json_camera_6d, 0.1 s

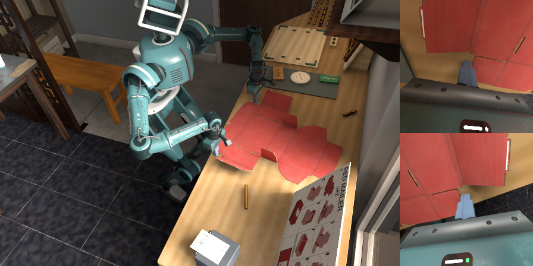R 71 90 1465, 10 68 72, -55 64 -53, 0. L 288 -170 1679, 9 68 73, -55 65 -53, 0. Base. Camera 1145, -10 -68 -73
{"right": {"position": [0.071, 0.090, 1.465], "rotation": [0.830, 0.343, -0.439, -0.548, 0.644, -0.533], "gripper": 0.000}, "left": {"position": [0.288, -0.170, 1.679], "rotation": [0.833, 0.349, -0.429, -0.545, 0.650, -0.530], "gripper": 0.000}, "base": [0.000, 0.000, 0.000]}

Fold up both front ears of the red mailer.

{"right": {"position": [0.074, 0.087, 1.470], "rotation": [0.832, 0.343, -0.437, -0.546, 0.648, -0.531], "gripper": 0.000}, "left": {"position": [0.285, -0.164, 1.676], "rotation": [0.832, 0.353, -0.429, -0.548, 0.645, -0.532], "gripper": 0.000}, "base": [0.000, 0.000, 0.000]}
